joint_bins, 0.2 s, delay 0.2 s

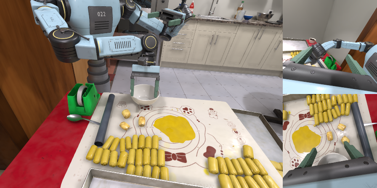R joints 74 11 -81 81 -130 101 109, 533 -67 121, 31 -29 -91, -69 -72 -1, 89. L joints 46 50 -28 113 -50 55 -41, 416 115 387, 5 -100 -7, -99 -6 11, 110. Torso joints 171. Camera 885 -445 472, -58 59 -56, 68 73 7

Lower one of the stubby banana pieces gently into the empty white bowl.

120 127 124 109 122 112 124 94 128 128 128 128 128 128 128 255 128
